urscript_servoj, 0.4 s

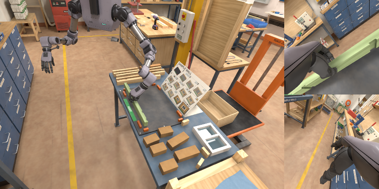R joints -11 24 126 35 -76 -14, 399 -290 157, 0 0 -100, 87 50 0, 96, tips 15 -12 123, 26 105 124, 5 106 125, -16 106 122, -40 102 103. L joints 2 46 84 79 -69 -61, 430 476 87, -2 -2 -100, -65 76 0, 21, tips 15 -28 124, 22 -63 125, 5 -63 125, -12 -43 56, -28 -40 51. Torso joints 615. Base. Camera 1290 758 894, -75 -19 -64, -31 95 8
servoj([-0.1983, 0.4172, 2.2078, 0.6081, -1.3302, -0.2471]) # right
rq_move(0) # right
set_thumb([0.015, -0.012, 0.123]) # right
set_index([0.026, 0.105, 0.124]) # right
set_middle([0.005, 0.106, 0.125]) # right
set_ring([-0.016, 0.106, 0.122]) # right
set_little([-0.040, 0.102, 0.103]) # right
servoj([0.0368, 0.8058, 1.4618, 1.3769, -1.2000, -1.0564]) # left
rq_move(200) # left
set_thumb([0.015, -0.028, 0.124]) # left
set_index([0.022, -0.063, 0.125]) # left
set_middle([0.005, -0.063, 0.125]) # left
set_ring([-0.012, -0.043, 0.056]) # left
set_little([-0.028, -0.040, 0.051]) # left
set_torso([0.615])
set_base([0.000, 0.000, 0.0000])

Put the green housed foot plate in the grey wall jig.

servoj([-0.1979, 0.4158, 2.2077, 0.6075, -1.3307, -0.2477]) # right
servoj([0.0478, 0.7792, 1.4401, 1.3446, -1.1954, -1.0649]) # left
rq_move(240) # left
set_thumb([0.018, -0.049, 0.118]) # left
set_index([0.021, -0.053, 0.122]) # left
set_middle([0.005, -0.054, 0.121]) # left
set_little([-0.027, -0.040, 0.051]) # left
set_base([0.000, 0.000, 0.0005])
